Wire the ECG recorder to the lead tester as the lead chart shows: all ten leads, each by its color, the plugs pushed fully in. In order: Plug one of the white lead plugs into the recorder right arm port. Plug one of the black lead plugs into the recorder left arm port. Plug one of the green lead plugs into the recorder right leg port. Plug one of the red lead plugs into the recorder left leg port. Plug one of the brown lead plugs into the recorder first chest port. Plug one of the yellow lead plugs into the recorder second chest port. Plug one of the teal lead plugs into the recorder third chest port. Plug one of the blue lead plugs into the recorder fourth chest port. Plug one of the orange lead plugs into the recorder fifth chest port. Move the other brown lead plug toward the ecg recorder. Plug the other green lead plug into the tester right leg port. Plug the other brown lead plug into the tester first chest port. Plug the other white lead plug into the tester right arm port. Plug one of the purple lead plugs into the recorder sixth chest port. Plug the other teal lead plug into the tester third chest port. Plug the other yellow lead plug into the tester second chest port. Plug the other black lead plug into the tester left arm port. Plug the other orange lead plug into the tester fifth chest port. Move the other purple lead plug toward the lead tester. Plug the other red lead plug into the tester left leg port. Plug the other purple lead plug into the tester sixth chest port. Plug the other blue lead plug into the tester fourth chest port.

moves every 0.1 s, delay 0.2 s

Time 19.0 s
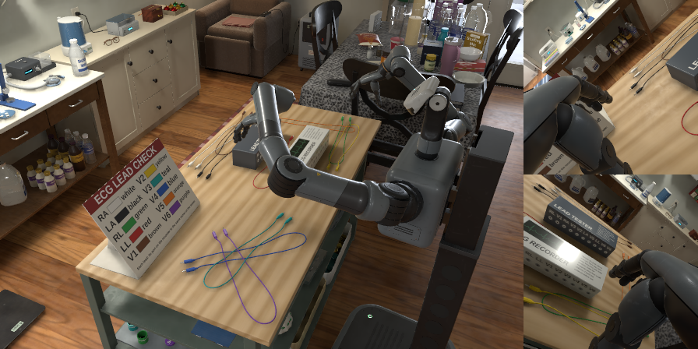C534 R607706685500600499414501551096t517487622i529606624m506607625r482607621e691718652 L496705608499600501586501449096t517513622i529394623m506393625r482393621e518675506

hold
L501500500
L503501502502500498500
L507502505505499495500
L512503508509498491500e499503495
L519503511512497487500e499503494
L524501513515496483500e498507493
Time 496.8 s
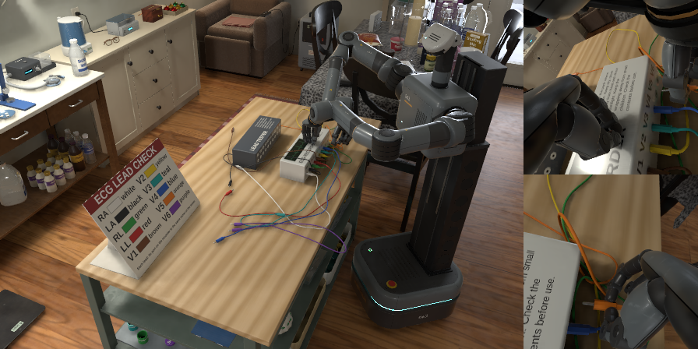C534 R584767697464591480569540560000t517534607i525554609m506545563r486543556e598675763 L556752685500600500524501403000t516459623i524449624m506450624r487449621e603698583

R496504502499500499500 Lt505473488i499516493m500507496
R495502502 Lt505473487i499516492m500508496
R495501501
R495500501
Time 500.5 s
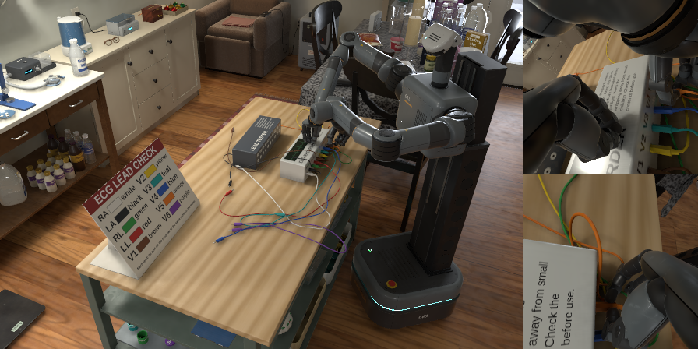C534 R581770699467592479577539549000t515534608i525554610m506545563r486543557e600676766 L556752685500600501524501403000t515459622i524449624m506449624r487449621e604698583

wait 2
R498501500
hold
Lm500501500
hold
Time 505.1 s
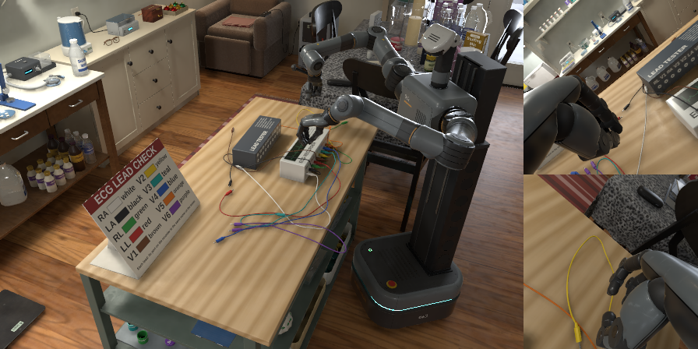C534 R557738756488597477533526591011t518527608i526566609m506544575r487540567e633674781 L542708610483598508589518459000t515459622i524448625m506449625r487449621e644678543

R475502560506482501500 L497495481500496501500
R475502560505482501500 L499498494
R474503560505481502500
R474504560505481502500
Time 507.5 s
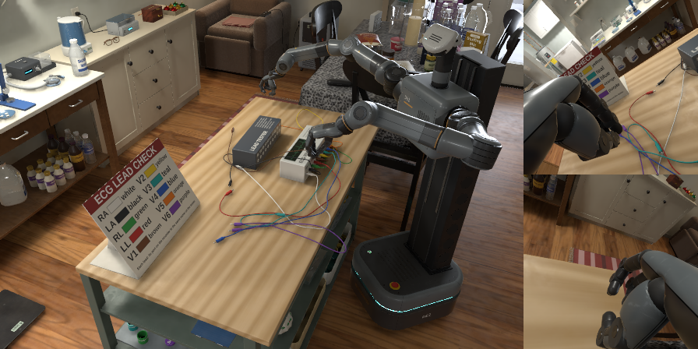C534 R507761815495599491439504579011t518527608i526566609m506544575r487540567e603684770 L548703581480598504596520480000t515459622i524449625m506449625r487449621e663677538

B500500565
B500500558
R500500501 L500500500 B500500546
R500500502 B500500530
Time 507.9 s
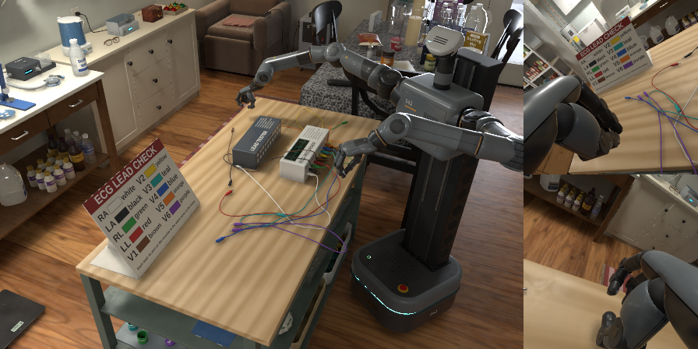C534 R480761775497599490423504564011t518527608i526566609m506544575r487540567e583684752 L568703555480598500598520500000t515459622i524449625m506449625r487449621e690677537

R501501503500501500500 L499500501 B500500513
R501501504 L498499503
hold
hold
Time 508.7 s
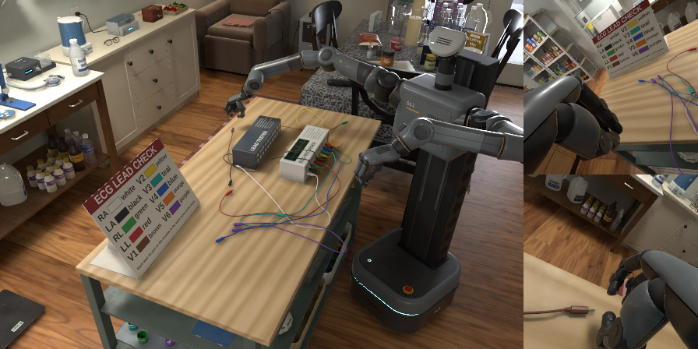C534 R470761756498599490418504557011t518527608i526566609m506544575r487540567e575684742 L579703544480598498597520510000t515459622i524449625m506449625r487449621e702677539

R500511499500498500500
R500521497500496501500
R500525495500495501500
R499523495500496501500
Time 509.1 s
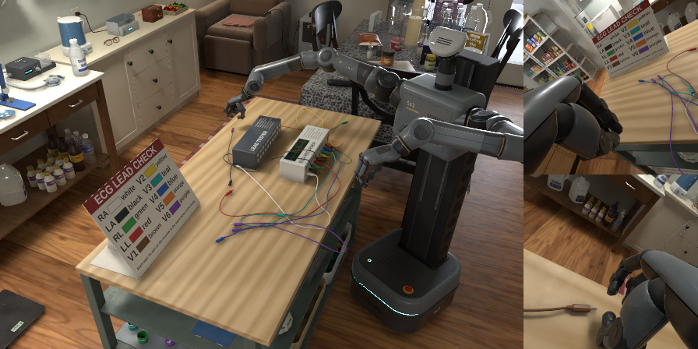C534 R470764756498599490417504555011t518527608i526566609m506544575r487540567e575684741 L580703544480598498597520510000t515459622i524449625m506449625r487449621e702677539

R500514498
R501505499501499500500
hold
R500499500500500500500
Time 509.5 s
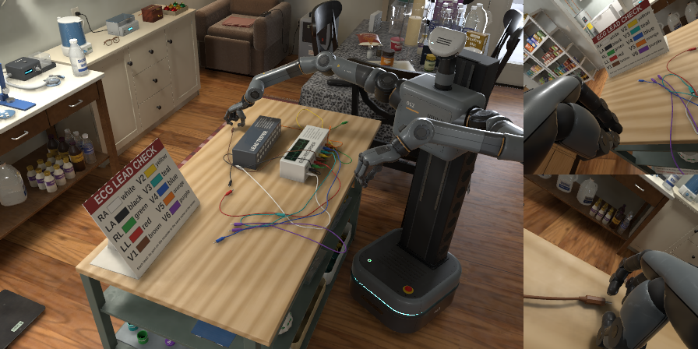C534 R470772754498599490414503552011t518527608i526566609m506544575r487540567e573688741 L579703544480598498597520510000t515459622i524449625m506449625r487449621e702677539

hold
hold
hold
hold
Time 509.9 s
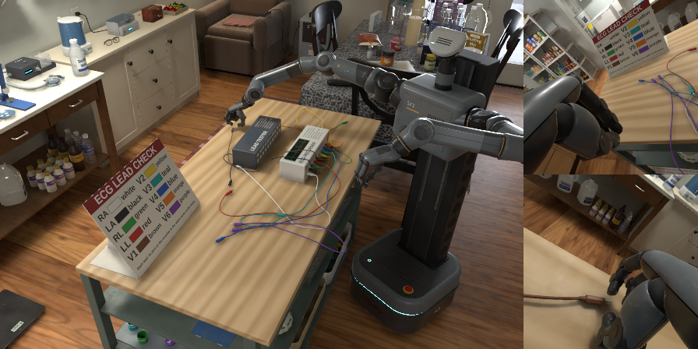C534 R470772754498600490414503551011t518527608i526566609m506544575r487540567e573688740 L580703544480598498597520510000t515459622i524449625m506449625r487449621e702677539

R501499500
R501499501
hold
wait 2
R497501497500497500500
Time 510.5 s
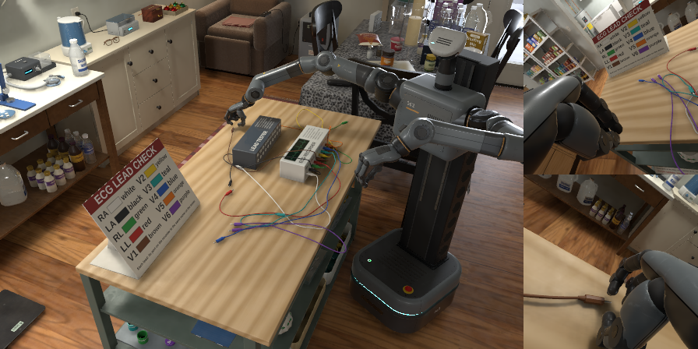C534 R470771754498600490414503551011t518527608i526566609m506544575r487540567e573688741 L580703544480598498597520510000t515459622i524449625m506449625r487449621e702677539

R493502495500494500500
R492504495500494500500
R493504496500494500500
R495502497
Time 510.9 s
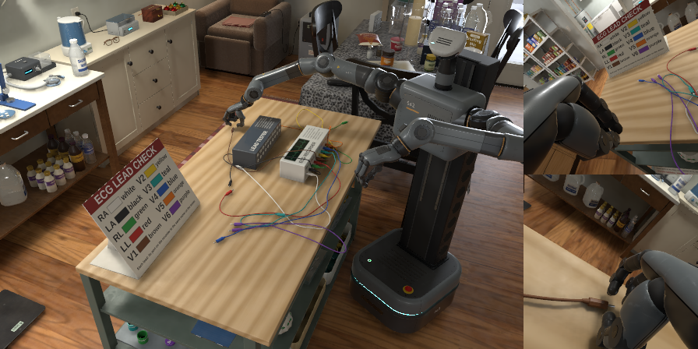C534 R468772753498600490412503546011t518527608i526566609m506544575r487540567e573690740 L580703544480598498597520510000t515459622i524449625m506449625r487449621e702677539

hold
hold
hold
R500501501
R500504501
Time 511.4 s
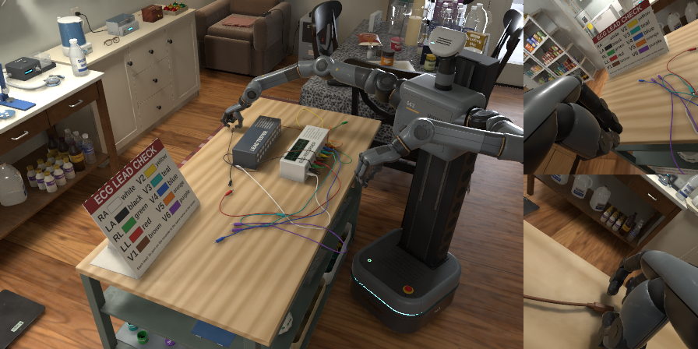C534 R466773752499600490410503543011t518527608i526566609m506544575r487540567e572693739 L580703544480598498597520510000t515459622i524449625m506449625r487449621e702677539

R501506500
R501506500
R500505500
R500505500
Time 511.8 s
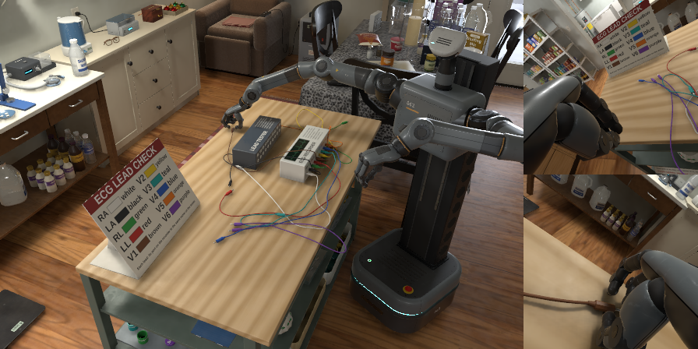C534 R467775752499600490410503543011t518527608i526566609m506544575r487540567e571694739 L580703544480598498597520510000t515459622i524449625m506449625r487449621e702677539

R500506500499499500500
R500506500
R500505500
R500505500
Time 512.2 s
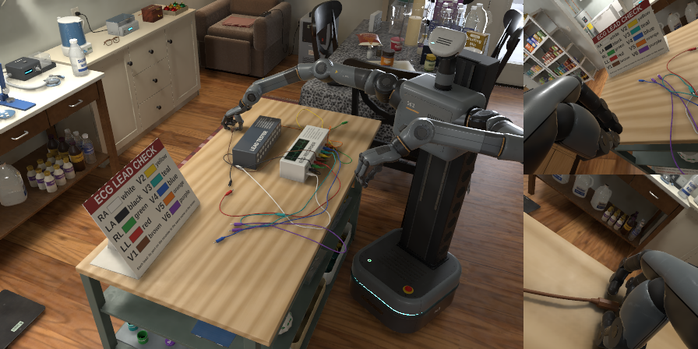C534 R466777752499599490409503542011t518527608i526566609m506544575r487540567e571696738 L580703544480598498597520510000t515459622i524449625m506449625r487449621e702677539

R501504500
R500500500t499500500i500500501
R500500500i500500501
hold
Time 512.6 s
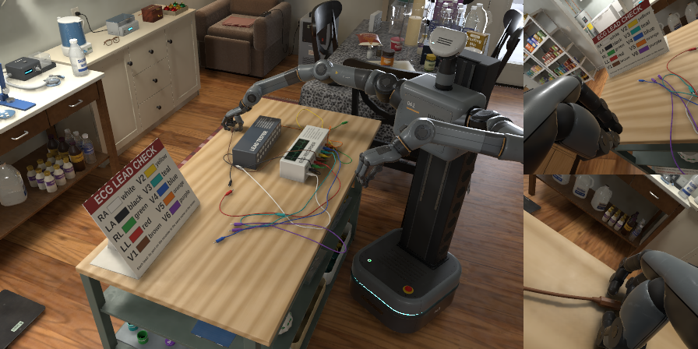C534 R466778752498599489409503542011t518528607i526566608m506544575r487540567e571697738 L580703544480598498597520510000t515459622i524449625m506449625r487449621e702677539

R501500500
hold
hold
Rt500504500i499496500
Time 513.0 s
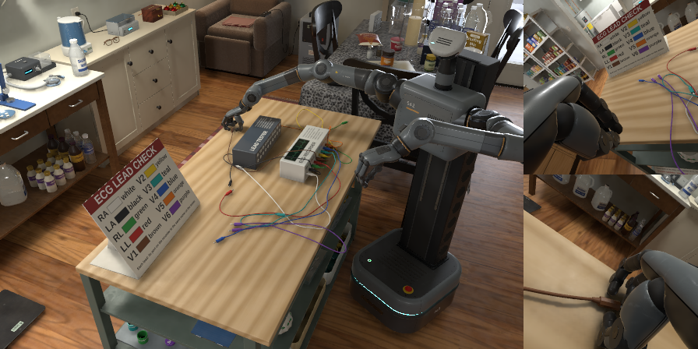C534 R466778752499599489409503542011t517527608i526565609m506544575r487540567e571696738 L580703544480598498597520510000t515459622i524449625m506449625r487449621e702677539

R500500501501501500500t500505500i499495500
hold
Ri499495500
Ri499495500
Rt500501500i499495500
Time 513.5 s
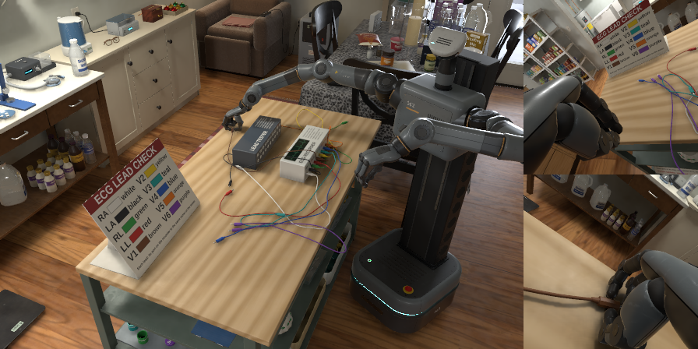C534 R466778752499600490410503543004t517532608i525561609m506544575r487540567e571696738 L580703544480598498597520510000t515459622i524449625m506449625r487449621e702677539

R501501499t500503500i499495500
Rt501503498i500496498m500500499r500500499
Rt502509495i499492494m500500497r500500497
R500502500t503515492i499487490
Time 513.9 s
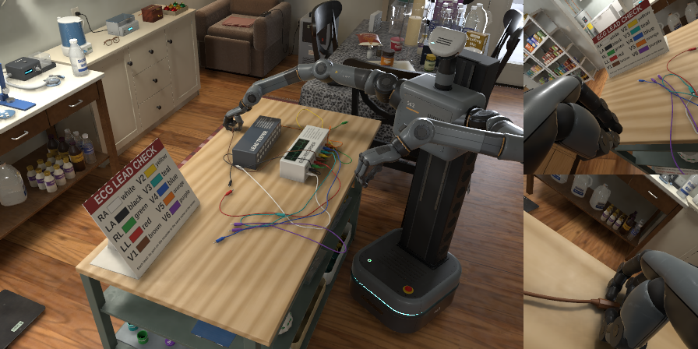C534 R467777752498600490410503543001t517533608i525556609m506544575r487540567e571696738 L580703544480598498597520510000t515459622i524449625m506449625r487449621e702677539

Rm500500497r500500497
Rt503515493i499486492m500500497r500500497
Rm500500497r500500497
Rm500500497r500500497
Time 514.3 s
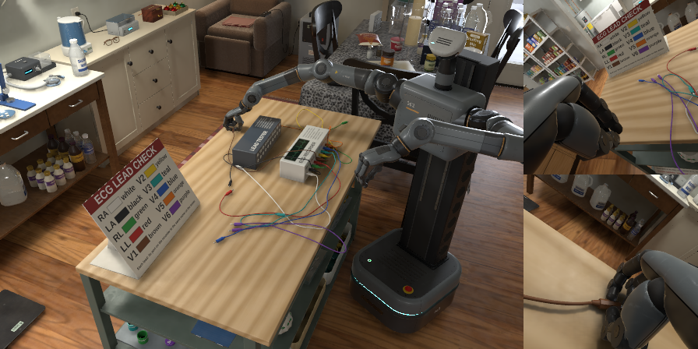C534 R467778752499600490410503543000t516535606i525555607m506544572r487540563e571696738 L580703544480598498597520510000t515459622i524449625m506449625r487449621e702677539

Rm500500497r500500497
hold
R500492498m500500497r500501498
R499479494
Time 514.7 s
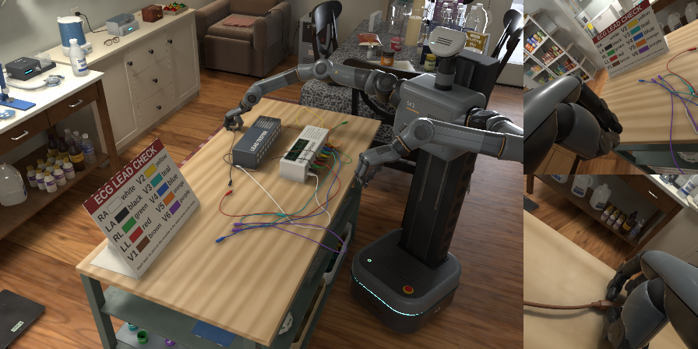C534 R467778752499600490410503543000t515535606i525554608m506544568r487540559e571696738 L580703544480598498597520510000t515459622i524449625m506449625r487449621e702677539

R498467486t505515493m500500497r500501498
R497462476500498500500
R496463466500497500500
R495468459500497499500m500501499r500501499
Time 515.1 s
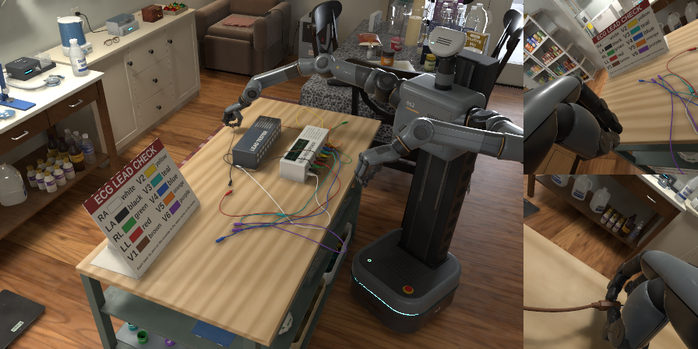C534 R466768748498600490410503543000t515535606i525554608m506544565r487541557e572690739 L579703545480598498597520510000t515459622i524449625m506449625r487449621e702677539

R494473455500496499500
R494478451500496500500
R495481450500496500500
R496483449500495500500
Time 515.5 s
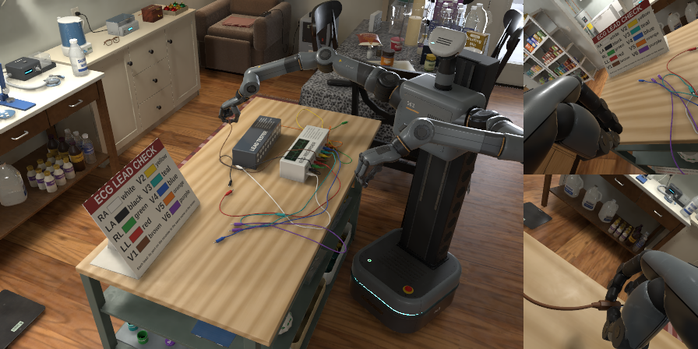C534 R464755730499600490407503537000t515535606i525554608m506545563r486542556e572683737 L580703544480598498597520510000t515459622i524449625m506449625r487449621e702677539

R498485448500495499500
R500487448500495499500
R502489448500495500500e493491483
R504491448500495500500
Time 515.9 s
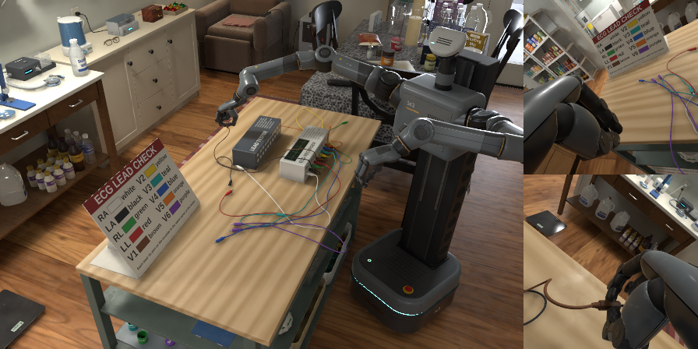C534 R463748707500600490405503531000t515535606i525554608m506545563r486543556e569680732 L580703544480598498597520510000t515459622i524449625m506449625r487449621e702677539

R506493448500495500500
R508496448500495500500
R510498448500494500500
R513499449500494500500
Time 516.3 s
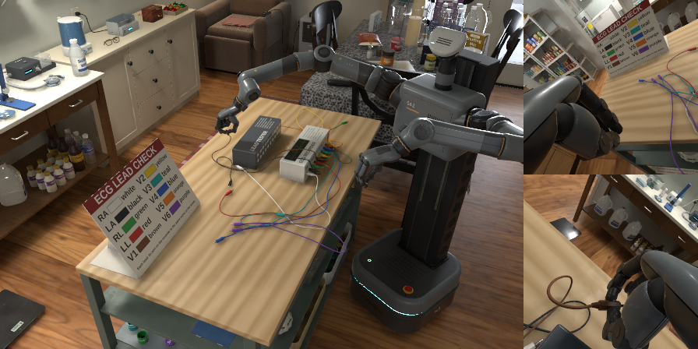C534 R465744685501600490403503524000t515535606i525554608m506545563r486543556e566677724 L580703544480598498597520510000t515459622i524449625m506449625r487449621e702677539

R517501450499495500500
R521503452499495500500t506515493i499486490
R526505455500494500500e498492487
R531508458500494500500
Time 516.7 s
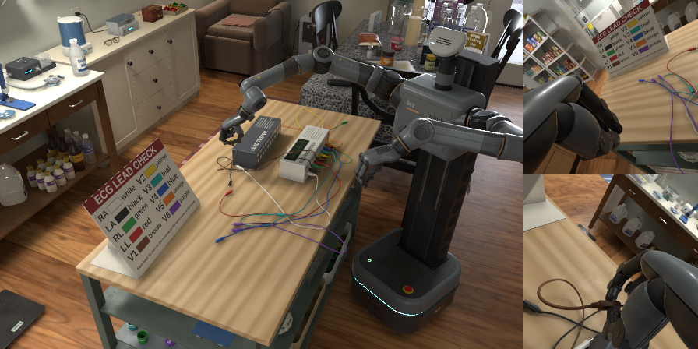C534 R471745663502599490401503516000t515535606i525554608m506545563r486543556e564675717 L580703544480598498597520510000t515459622i524449625m506449625r487449621e702677539

R535510463500495500500
R540512468500495499500
R543513473500495499500
R544514476500496500500
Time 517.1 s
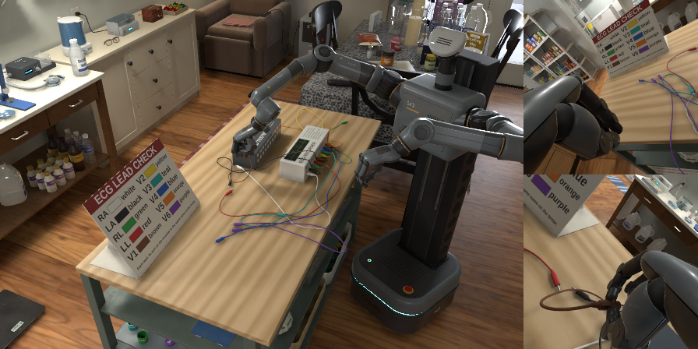C534 R486749645502600491400503507000t515535607i525554608m506545563r486543556e563672713 L580703544480598498597520510000t515459622i524449625m506449625r487449621e702677539

R545517479500496500500
R545520480500496499500e500495494
R541525483500496499500e498498490
R537531484500496500500e496503486
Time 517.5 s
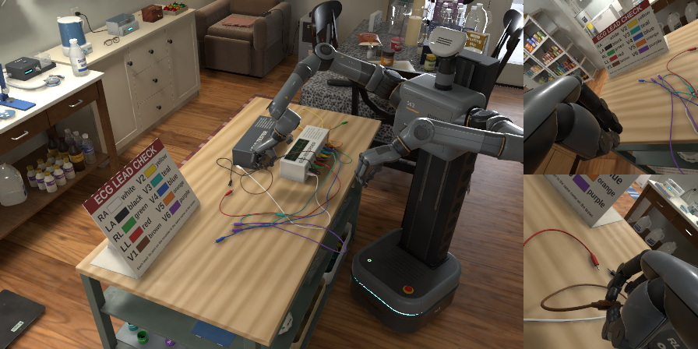C534 R505756635503600491400503501000t515535607i525554608m506545563r486543556e564670713 L580703544480598498597520510000t515459622i524449625m506449625r487449621e702677539

R529535488500497500500e495507486
R518535493500498499500e494511485
R509526496
R503512499
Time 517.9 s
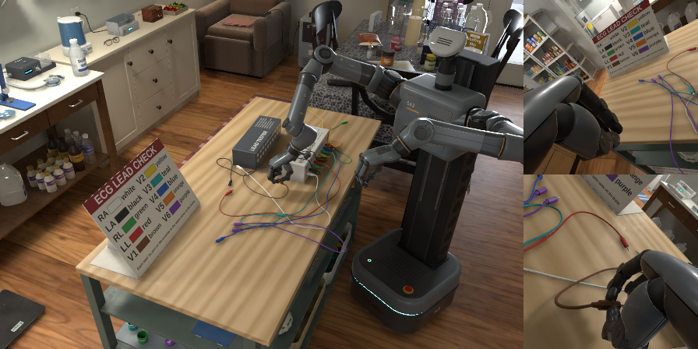C534 R520769629504600491400503496000t515535607i525554608m506545563r486543556e562671707 L580703544480598498597520510000t515459622i524449625m506449625r487449621e702677539

hold
hold
hold
R500501500
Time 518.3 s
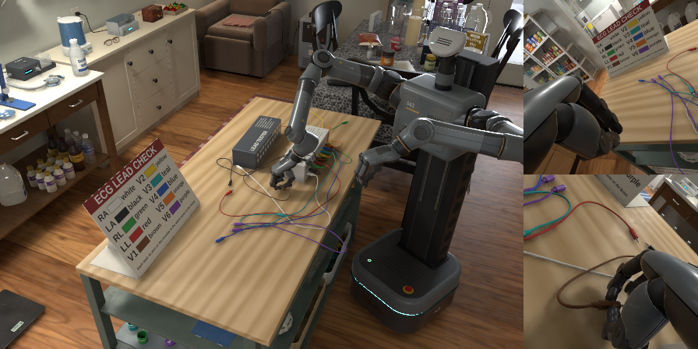C534 R521774628504600491400504496000t515535607i525554608m506545563r486543556e561674704 L580703544480598498597520510000t515459622i524449625m506449625r487449621e702677539

R500504500
R500505500t507515493
R500505500
R500506500
R500506500
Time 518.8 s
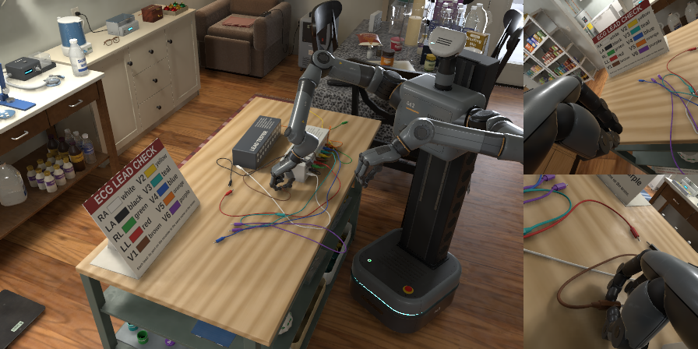C534 R521776628504600491400504496000t516535607i525554608m506545563r486543556e561674703 L580703544480598498597520510000t515459622i524449625m506449625r487449621e702677539

R500505500
R500505500
R500506500
R500500500
